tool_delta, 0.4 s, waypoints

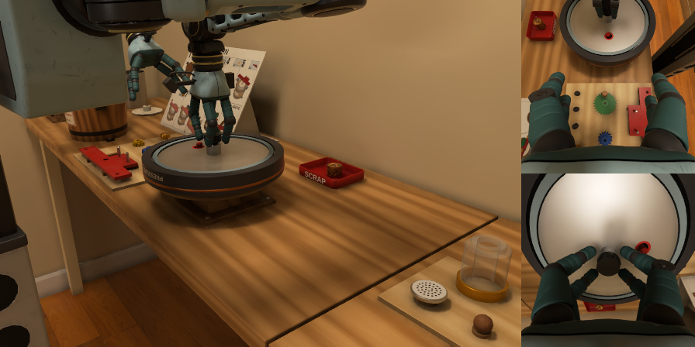R -104 260 896, 0 100 0, -50 0 86, 30, tips 19 -23 131, 19 23 131, -19 23 131, -19 -23 131. L -246 195 1092, 39 74 -54, -81 0 -58, 112, tips 19 66 131, 19 -66 131, -19 -66 131, -19 66 131. Base. Camera 1202, -1 36 93, 100 2 0

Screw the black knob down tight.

R499500499500500491498t500502500i500498500m500498500r500502500 L500500500m500501500r500500500
